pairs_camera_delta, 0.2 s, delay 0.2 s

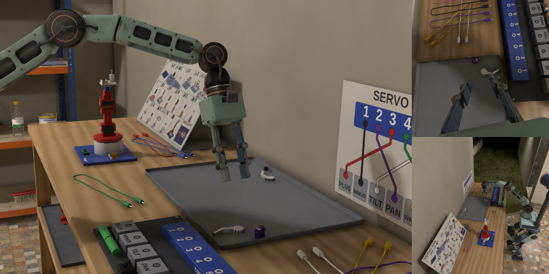R 68 82 1264, 19 98 -9, -83 11 -54, 47. Base. Camera 540, 1 -97 -25

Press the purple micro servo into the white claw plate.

position x=+47 y=+63 z=-53 rotation rx=-0.8 ry=-14.0 rz=-5.4 | base forward=+0 left=+0 turn_left=+0.0
